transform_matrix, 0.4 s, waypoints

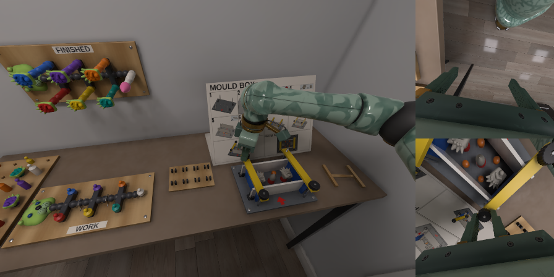R 490 -229 89, 1 0 -100, -79 62 -1, 27. L 252 436 34, 1 -2 -100, -99 13 -1, 110. Base. Head -14 43. Camera 187 -20 484, 71 -18 -68, -25 -97 0
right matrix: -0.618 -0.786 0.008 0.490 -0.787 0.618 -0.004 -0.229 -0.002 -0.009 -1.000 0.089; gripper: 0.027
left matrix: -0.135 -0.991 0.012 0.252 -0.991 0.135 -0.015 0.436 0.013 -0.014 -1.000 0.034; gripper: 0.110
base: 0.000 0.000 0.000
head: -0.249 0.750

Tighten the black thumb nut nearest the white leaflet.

right matrix: -1.000 0.004 0.005 0.489 0.004 1.000 0.000 -0.230 -0.005 0.000 -1.000 0.087; gripper: 0.000
left matrix: -0.135 -0.991 0.012 0.251 -0.991 0.135 -0.015 0.436 0.013 -0.014 -1.000 0.035
base: 0.000 0.000 -0.001
